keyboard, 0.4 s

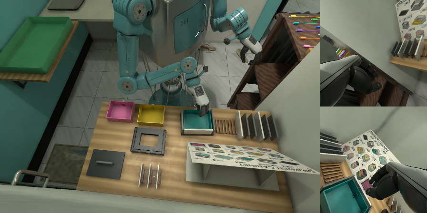R 147 703 357, 4 98 -20, 34 -20 -92, 13, tips 15 32 125, 21 61 125, 4 61 126. L 402 650 602, 10 99 -2, -85 9 53, 16, tips 15 -31 124, 21 -62 125, 4 -62 125. Base. Camera 878, -5 88 48, 100 6 0

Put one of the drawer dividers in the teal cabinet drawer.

R> x1 B 28 -91 8.6
